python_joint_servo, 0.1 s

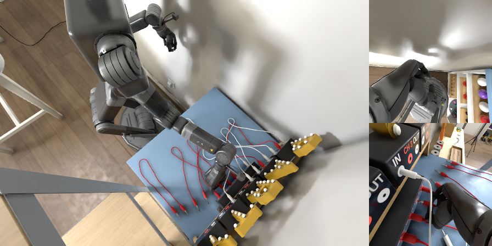R joints 17 9 51 81 -39 -87 114, 273 -635 14, 31 -30 -90, -91 -37 -19, 1, tips 17 35 106, 18 58 107, 7 45 63, -10 43 56, -22 41 51. L joints -16 12 -18 141 5 -100 89, 260 114 110, 3 -64 -77, -54 -66 53, 8, tips 18 -31 106, 18 -63 108, 7 -44 74, -10 -41 66, -21 -39 60. Torso joints 362. Base. Camera 77 -608 940, 13 33 -94, 96 -30 3
right.servo_j([0.303, 0.150, 0.890, 1.419, -0.688, -1.517, 1.992])
right.gripper.move(0.001)
right.move_thumb(0.017, 0.035, 0.106)
right.move_index(0.018, 0.058, 0.107)
right.move_middle(0.007, 0.045, 0.063)
right.move_ring(-0.010, 0.043, 0.056)
right.move_little(-0.022, 0.041, 0.051)
left.servo_j([-0.272, 0.209, -0.314, 2.455, 0.084, -1.749, 1.548])
left.gripper.move(0.008)
left.move_thumb(0.018, -0.031, 0.106)
left.move_index(0.018, -0.063, 0.108)
left.move_middle(0.007, -0.044, 0.074)
left.move_ring(-0.010, -0.041, 0.066)
left.move_little(-0.021, -0.039, 0.060)
torso.move(0.362)
base.move(0.000, 0.000, 0.000)

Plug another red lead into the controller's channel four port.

right.servo_j([0.319, 0.174, 0.893, 1.380, -0.685, -1.501, 1.995])
right.gripper.move(0.000)
right.move_thumb(0.019, 0.047, 0.100)
right.move_index(0.020, 0.046, 0.101)
right.move_ring(-0.010, 0.044, 0.056)
right.move_little(-0.021, 0.041, 0.052)
left.servo_j([-0.271, 0.209, -0.316, 2.454, 0.082, -1.750, 1.548])
left.move_index(0.018, -0.064, 0.108)
left.move_middle(0.007, -0.043, 0.074)
left.move_ring(-0.010, -0.040, 0.065)
